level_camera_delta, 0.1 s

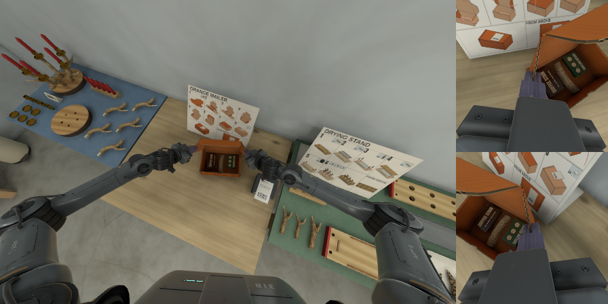R 100 743 285, -37 69 62, 83 -5 55, 2. L -178 743 308, 47 69 54, 72 5 -69, 2. Base. Camera 920, 0 93 36, 100 0 0

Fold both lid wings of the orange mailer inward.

R486501495500529503498 L513502492499471498498 B500500500
